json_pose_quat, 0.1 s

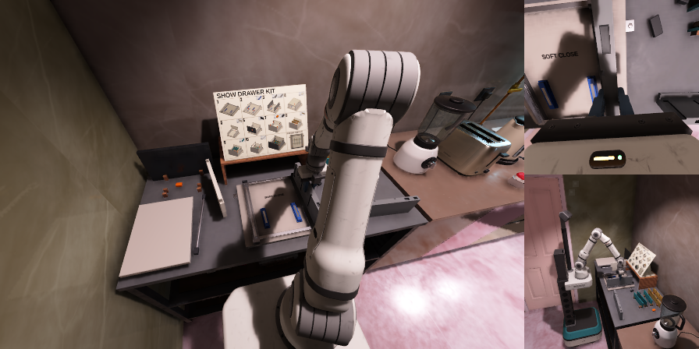R 472 -169 122, 0 0 -100, 0 -100 0, 22. Base. Camera 3 133 739, 68 -15 -71, -21 -98 0
{"arm": {"position": [0.472, -0.169, 0.122], "rotation": [0.002, 1.000, -0.001, 0.000], "gripper": 0.022}, "base": [0.000, 0.000, 0.000]}

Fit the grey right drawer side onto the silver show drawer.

{"arm": {"position": [0.472, -0.169, 0.120], "rotation": [0.002, 1.000, -0.001, 0.001], "gripper": 0.000}}
